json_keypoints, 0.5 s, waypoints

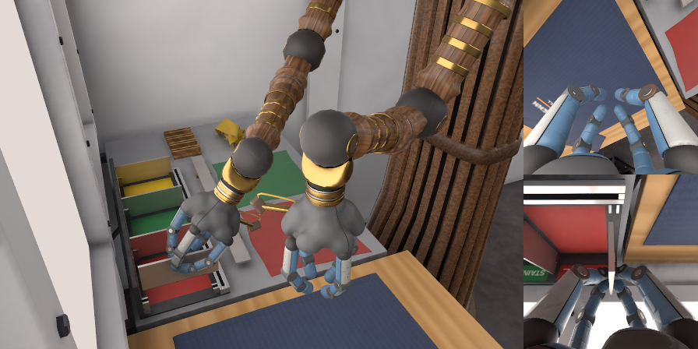R 821 104 117, 61 -8 -79, 65 62 44, 6, tips 0 -13 178, 13 1 178, 1 13 178, -12 -1 177. L 644 365 209, 0 0 -100, 0 -100 0, 28, tips 0 24 179, 23 0 179, 0 -23 178, -23 0 178. Base. Camera 993 817 794, -39 -74 -54, -88 48 -2
{"right": {"points": [747.0, 113.7, 211.3, 812.1, 95.7, 111.3, 829.0, 112.1, 122.7], "thumb": [0.0, -12.7, 177.7], "index": [12.7, 1.3, 178.0], "middle": [1.4, 13.0, 177.8], "ring": [-11.7, -0.9, 177.2]}, "left": {"points": [644.6, 365.3, 329.2, 644.4, 341.5, 209.2, 644.4, 389.3, 209.2], "thumb": [0.0, 24.3, 178.7], "index": [23.4, 0.0, 178.5], "middle": [0.0, -23.1, 178.4], "ring": [-23.1, 0.0, 178.4]}, "base": [0.0, 0.0, 0.000]}

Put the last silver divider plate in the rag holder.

{"right": {"points": [753.6, 119.6, 198.4, 820.6, 103.9, 99.7, 833.5, 116.4, 108.5], "thumb": [3.0, 6.3, 165.2], "index": [-14.3, -13.7, 158.1], "middle": [-6.6, -13.0, 158.8], "ring": [9.2, 14.1, 162.2]}, "left": {"points": [644.7, 365.6, 328.9, 644.5, 341.9, 208.9, 644.5, 389.7, 209.0], "thumb": [0.0, 24.6, 178.2], "index": [23.5, 0.0, 178.6], "middle": [0.0, -23.5, 178.6], "ring": [-23.5, 0.0, 178.6]}}
